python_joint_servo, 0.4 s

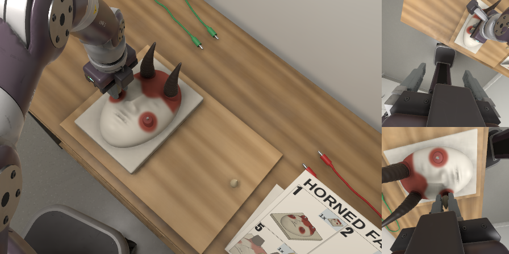R joints -14 46 29 79 1 26 120, 473 -86 113, -1 0 -100, -96 29 1, 17. L joints -28 -2 28 104 0 50 28, 349 39 364, 0 0 -100, 0 -100 0, 94. Torso joints 886. Base. Camera 194 -343 857, 34 10 -94, 42 -91 6
right.servo_j([-0.243, 0.799, 0.515, 1.381, 0.012, 0.450, 2.096])
right.gripper.move(0.017)
left.servo_j([-0.481, -0.039, 0.488, 1.820, -0.001, 0.873, 0.482])
left.gripper.move(0.094)
torso.move(0.886)
base.move(0.000, 0.000, 0.000)

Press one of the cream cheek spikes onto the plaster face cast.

right.servo_j([-0.243, 0.833, 0.521, 1.360, 0.013, 0.428, 2.095])
right.gripper.move(0.000)
left.servo_j([-0.481, -0.037, 0.488, 1.818, 0.000, 0.874, 0.481])
